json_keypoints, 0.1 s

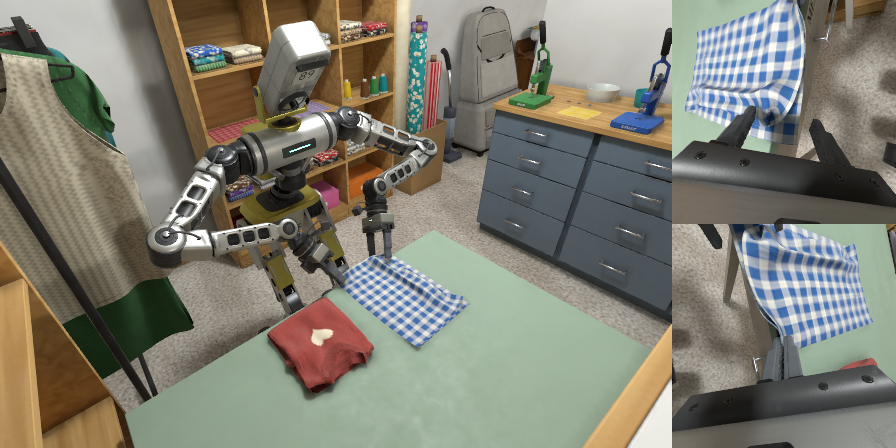R 398 -89 798, 54 42 -73, 80 0 60, 3. L 384 74 786, 54 -40 -74, -81 0 -59, 76. Base. Camera 1036 -527 1523, -68 47 -57, 60 79 -7
{"right": {"points": [332.7, -139.4, 885.5, 388.7, -89.5, 791.2, 407.3, -89.5, 805.1]}, "left": {"points": [319.6, 121.5, 874.8, 345.6, 73.4, 757.7, 423.0, 73.7, 813.8]}, "base": [0.0, 0.0, 0.000]}

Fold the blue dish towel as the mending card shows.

{"right": {"points": [332.9, -139.1, 882.0, 388.8, -89.6, 787.5, 405.0, -89.5, 799.3]}, "left": {"points": [337.5, 115.1, 874.4, 363.6, 66.9, 757.4, 440.9, 67.3, 813.5]}, "base": [0.2, 0.0, 0.000]}
